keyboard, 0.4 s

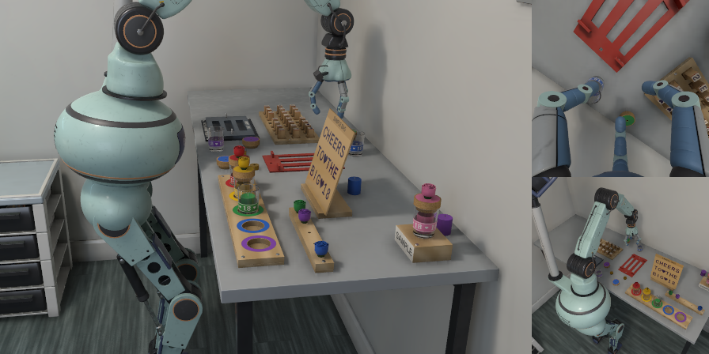R 197 465 1706, 0 100 -1, -40 1 91, 70, tips 0 -43 147, 37 22 147, -37 22 147. Base. Camera 594, 0 37 93, 100 -1 0

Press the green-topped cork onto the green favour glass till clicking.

> d42 f23 w83 q4
